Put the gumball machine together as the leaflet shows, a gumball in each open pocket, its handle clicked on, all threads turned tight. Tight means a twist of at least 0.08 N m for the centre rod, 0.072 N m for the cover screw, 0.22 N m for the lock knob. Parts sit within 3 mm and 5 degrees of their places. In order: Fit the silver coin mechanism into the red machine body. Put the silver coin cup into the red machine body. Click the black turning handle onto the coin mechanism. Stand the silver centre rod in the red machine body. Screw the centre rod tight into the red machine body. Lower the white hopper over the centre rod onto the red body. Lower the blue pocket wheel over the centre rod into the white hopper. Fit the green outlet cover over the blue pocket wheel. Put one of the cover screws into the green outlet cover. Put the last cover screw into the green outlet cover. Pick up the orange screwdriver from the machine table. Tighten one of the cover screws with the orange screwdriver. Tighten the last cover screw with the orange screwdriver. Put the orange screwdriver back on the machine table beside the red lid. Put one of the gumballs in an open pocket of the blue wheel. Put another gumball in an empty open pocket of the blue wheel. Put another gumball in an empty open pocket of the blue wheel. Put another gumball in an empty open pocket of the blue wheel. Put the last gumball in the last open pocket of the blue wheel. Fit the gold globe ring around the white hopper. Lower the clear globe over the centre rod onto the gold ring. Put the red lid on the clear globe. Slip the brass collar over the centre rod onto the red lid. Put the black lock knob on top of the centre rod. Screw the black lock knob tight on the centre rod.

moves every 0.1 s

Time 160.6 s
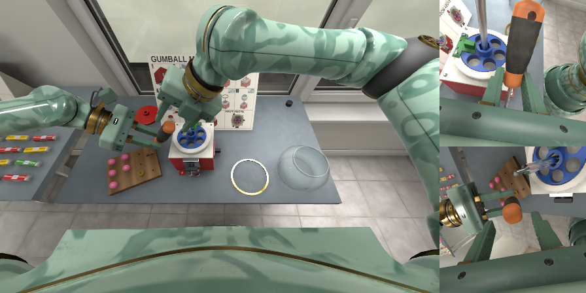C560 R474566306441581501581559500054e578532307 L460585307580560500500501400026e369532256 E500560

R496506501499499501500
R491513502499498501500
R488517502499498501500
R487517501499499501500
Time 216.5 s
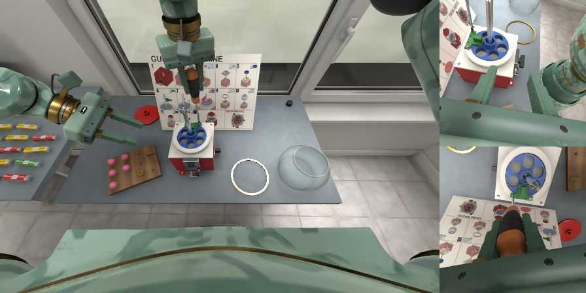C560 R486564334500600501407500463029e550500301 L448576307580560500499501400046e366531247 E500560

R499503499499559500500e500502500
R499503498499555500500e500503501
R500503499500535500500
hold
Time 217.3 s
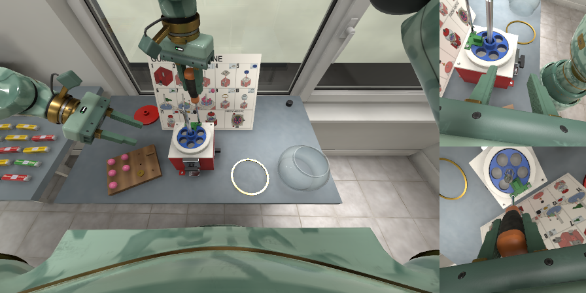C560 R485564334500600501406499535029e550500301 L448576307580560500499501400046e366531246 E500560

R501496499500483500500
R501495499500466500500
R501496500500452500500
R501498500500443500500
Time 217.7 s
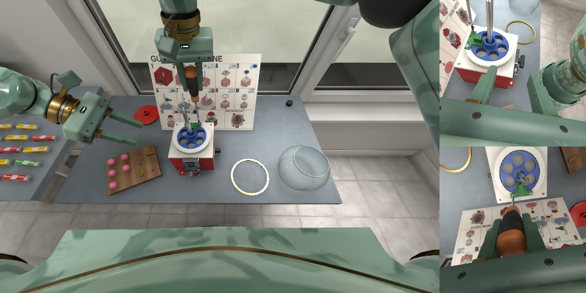C560 R485562333499600500400499492029e552503303 L448576307580560500499501400046e366531246 E500560

R501500500501442499500
R501500500501442499500
R500499500501442500500
R500499501500443500500
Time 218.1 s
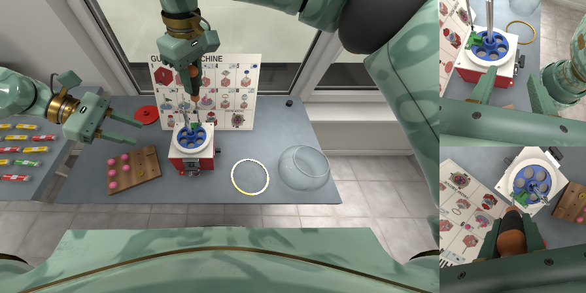C560 R486562334499600500448500414029e553512305 L448576307580560500499501400046e366531246 E500560

R500500501501443500500
R500500501501443499500
R500499500501442499500
R499499500501442500500
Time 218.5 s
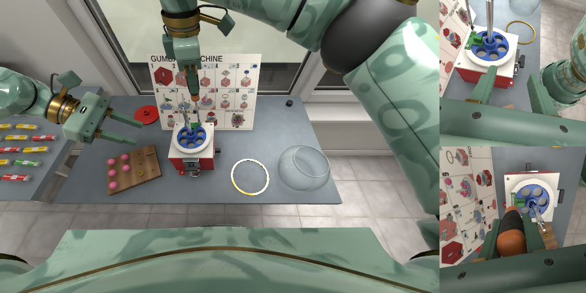C560 R486563334500600500518500402029e552520307 L448576307580560500499501400046e366531246 E500560

R499499500501442500500
R500500500501442499500
R499500500501443499500
R499500499500442500500
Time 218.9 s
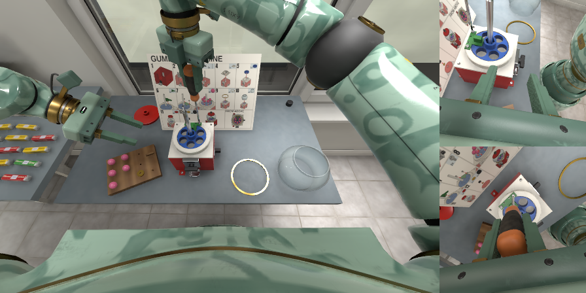C560 R485563334500600500590500457029e550527307 L448576307580560500499501400046e366531246 E500560

R499499499500443500500e495512499
R499499499501443500500e497505499
R499499499501442500500e498500500
R500500499501442500500e501501500
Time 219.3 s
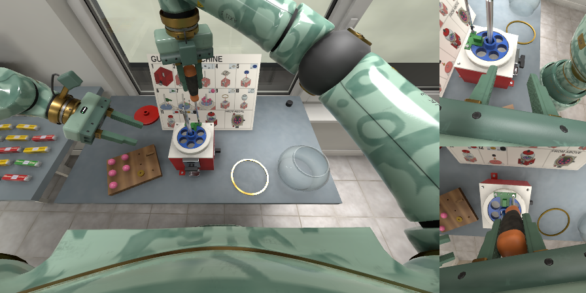C560 R485563334500600500593500537029e548530307 L448576307580560500499501400046e366531247 E500560

R500500499501442500500e499500501
R500499499501442500500e501499500
R500500498501448500500
R500502499500472500500
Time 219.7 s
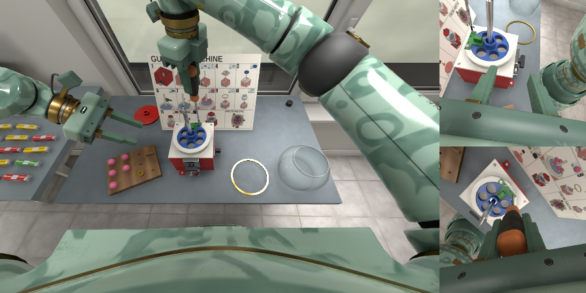C560 R485563334499600501541500591029e548531307 L448576307580560500499501400046e366531247 E500560

R500506499500503500500
R500505500500531500500
R501502500499548500500
R501502501499557501500e505487501
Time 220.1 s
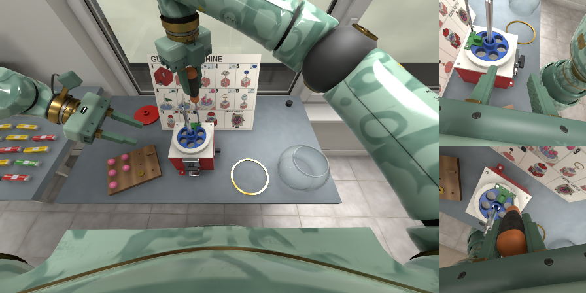C560 R485564334500600501578500563029e549529307 L448576307580560500499501400046e366531247 E500560

R500502500499558500500
R500502500499559500500
R501502500499559501500
R501502500499558501500
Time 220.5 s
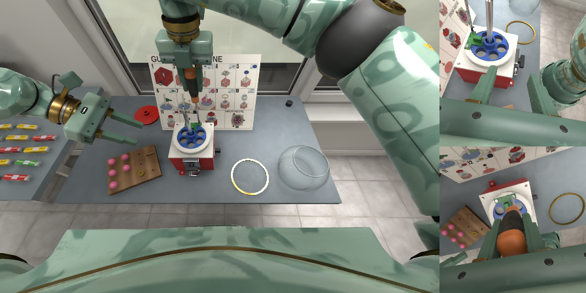C560 R485564335500600501599501484029e551522307 L448576307580560500499501400046e366531247 E500560

R501502499499559500500
R500503499499559500500
R500503499499559500500
R501503499499559501500
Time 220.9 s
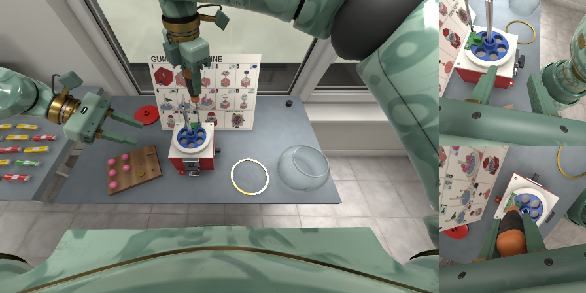C560 R485564335500600501554501416029e552514306 L448576307580560500499501400046e366531247 E500560

R501503499499558501500
R501503499499558501500
R500503498499558500500
R500503498499559500500
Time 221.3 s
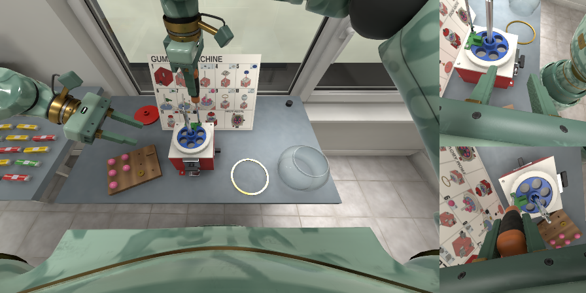C560 R486564334499600501475501403029e552507304 L448576307580560500499501400046e366531247 E500560

R500503498499559500500
R500503498499559500500
R500503498499559500500e495489495
R499503498499558500500e496496498
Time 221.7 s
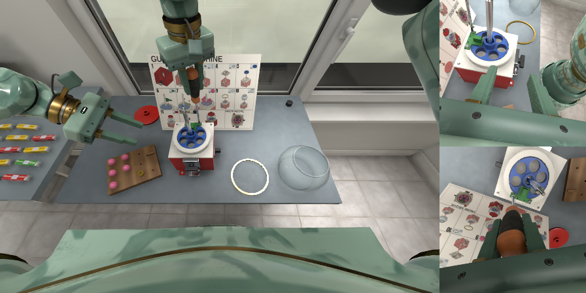C560 R486564334499600501411500455029e551500301 L448576307580560500499501400046e366531247 E500560

R499503499499558500500e498501500
R500503499499558500500e500503501
R500503499499554500500e500503501
R500503499499535500500
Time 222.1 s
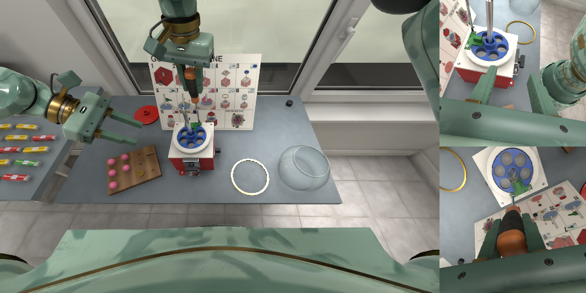C560 R485564334500600501405499530029e550500301 L448576307580560500499501400046e366531246 E500560

hold
hold
hold
R500499499500493500500
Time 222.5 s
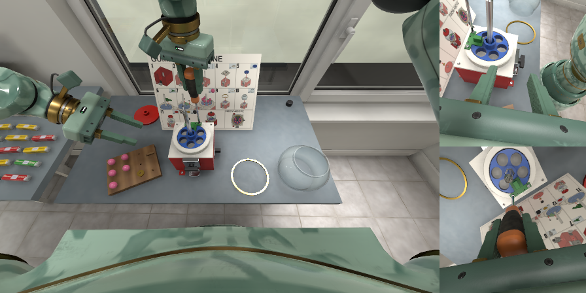C560 R485564334500600501406499534029e550500301 L448576307580560500499501400046e366531246 E500560

R501496499500484500500
R501495499500467500500
R501497499500452500500
R501499500500444499500
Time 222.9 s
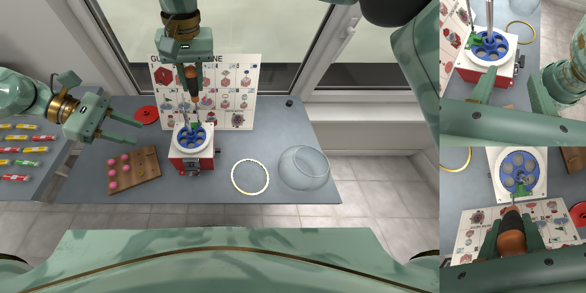C560 R485563333499600500402499482029e552503302 L448576307580560500499501400046e366531246 E500560

R501500501501443499500
R501500501501442500500
R501499500500442500500
R500499500500442500500
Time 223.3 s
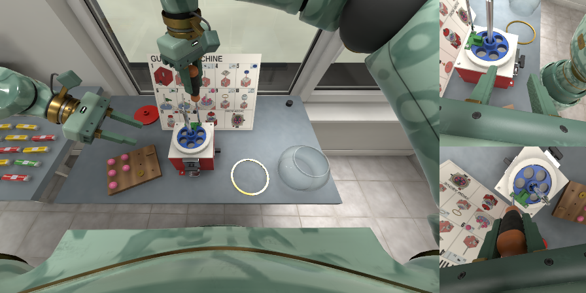C560 R486562334499600500448500415029e553512305 L448576307580560500499501400046e366531246 E500560

R499500500501442499500
R500500501501443499500
R500499500501442500500
R500499500501442500500
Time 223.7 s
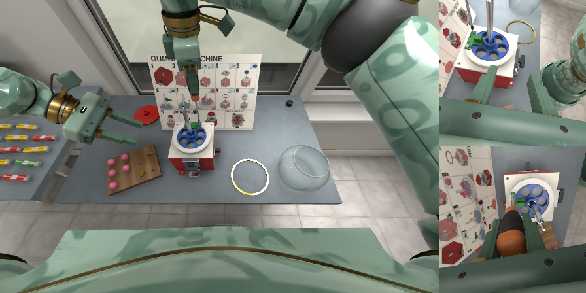C560 R486563334499600500528500404029e552519307 L448576307580560500499501400046e366531246 E500560

R499500500501442500500
R499500500501442499500
R499500500501443499500
R499499500501442500500
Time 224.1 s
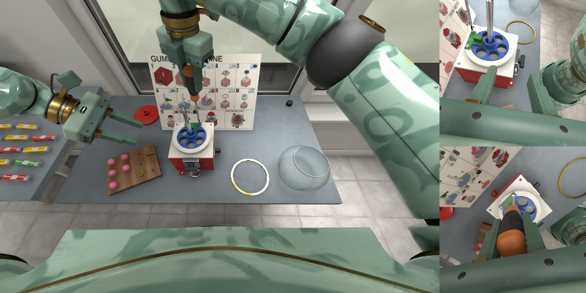C560 R485563334500600501590500456029e550527307 L448576307580560500499501400046e366531246 E500560

R500499500500442500500
R500499499501442500500e497506500
R499500498501443500500e500499500
R499499498501442500500e500499500
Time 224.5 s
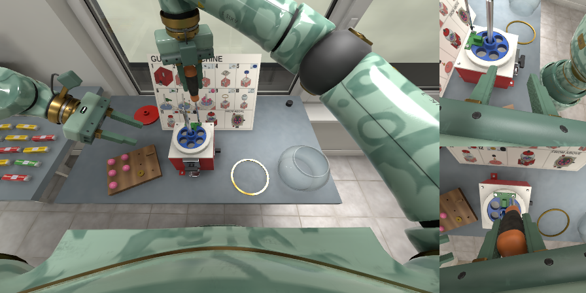C560 R485563334500600500593500537029e549530307 L448576307580560500499501400046e366531246 E500560

R499499498501443500500e499500500
R500500499501442499500e500499500
R501500499500448499500e500501500
R500503499500472500500
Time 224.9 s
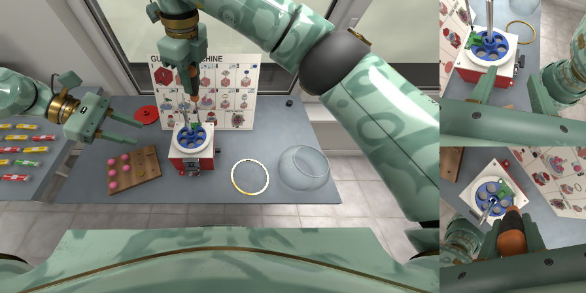C560 R485563334500600500541500591029e548530307 L448576307580560500499501400046e366531246 E500560

R500506500500502501500
R500504500500530500500
R500502500500548500500
R500502500499557500500
